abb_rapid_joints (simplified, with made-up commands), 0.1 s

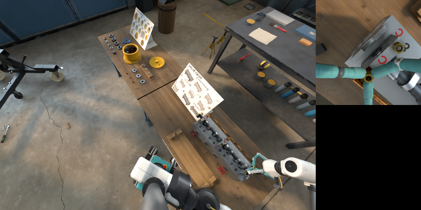R joints 89 102 -76 110 -86 98 114, 334 -506 170, 0 0 -100, 28 96 0, 9, tips 0 -10 167, 9 6 167, -10 5 167. Torso joints 312. Base. Camera 87 16 1017, 39 21 -89, 46 -89 -1
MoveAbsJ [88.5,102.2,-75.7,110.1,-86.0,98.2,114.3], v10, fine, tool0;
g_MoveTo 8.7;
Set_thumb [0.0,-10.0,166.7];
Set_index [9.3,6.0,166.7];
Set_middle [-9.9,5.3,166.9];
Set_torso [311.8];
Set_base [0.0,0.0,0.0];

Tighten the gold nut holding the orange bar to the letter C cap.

MoveAbsJ [86.5,102.4,-74.2,110.2,-85.6,97.5,152.8], v80, fine, tool0;
g_MoveTo 0.0;
Set_thumb [0.0,-3.1,162.9];
Set_index [0.7,1.0,161.7];
Set_middle [0.0,1.9,161.0];
Set_base [0.0,-0.1,0.0];
